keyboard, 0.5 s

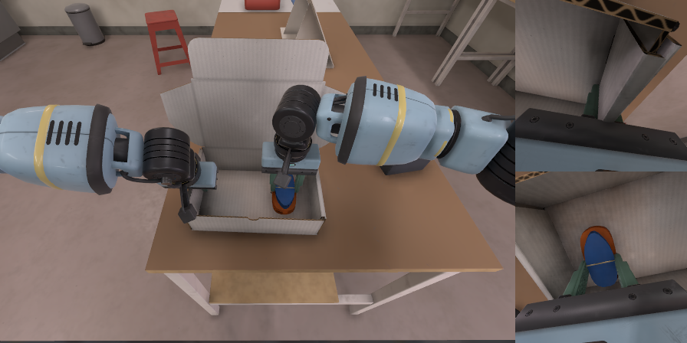R 64 448 312, 0 100 0, -100 0 5, 44. L -139 466 323, 2 93 36, -100 1 4, 9. Base. Head 0 52. Camera 486, 0 78 62, 100 0 0

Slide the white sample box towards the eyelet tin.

R> d1 r12 s1 z24 L> x1
